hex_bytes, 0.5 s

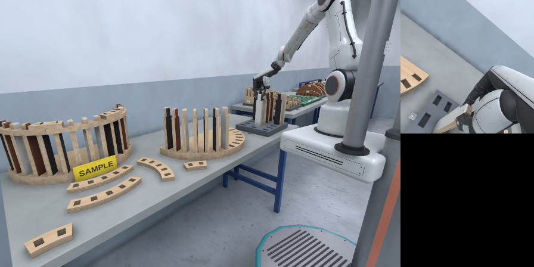R 390 206 1371, -1 100 0, -70 -1 71, 6, tips 21 46 176, 22 85 178, 9 62 99, -14 57 88, -30 57 79. Base. Camera 402, -1 31 95, 100 2 0

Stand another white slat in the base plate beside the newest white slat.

82E7E4575800800800FFF8017AC8267FE8478328038057BC8048167B37F080B7CA800800800
